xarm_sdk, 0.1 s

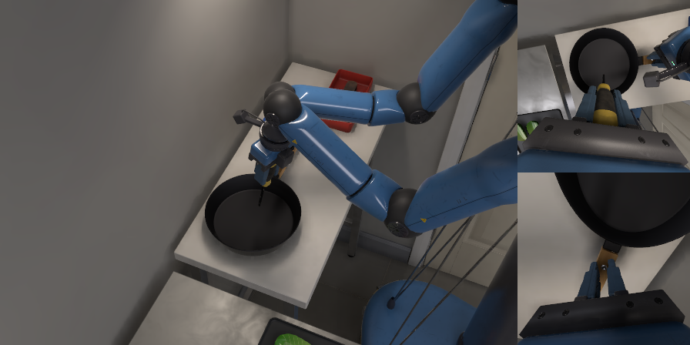R 538 -169 63, 0 1 -100, 97 25 0, 18. L 548 9 221, 15 -7 -99, -60 -80 -3, 30. Camera 429 885 1279, 10 -64 -77, -99 -13 -2
right.set_servo_cartesian([538.4, -169.3, 62.6, 179.9, -0.3, 104.4])
right.set_gripper_position(160)
left.set_servo_cartesian([547.9, 8.5, 221.5, -178.1, -9.7, -36.9])
left.set_gripper_position(269)

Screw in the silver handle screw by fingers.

right.set_servo_cartesian([538.2, -168.4, 62.2, 179.9, -0.3, 133.9])
left.set_servo_cartesian([547.7, 8.5, 221.9, -178.0, -9.7, -36.9])
left.set_gripper_position(181)
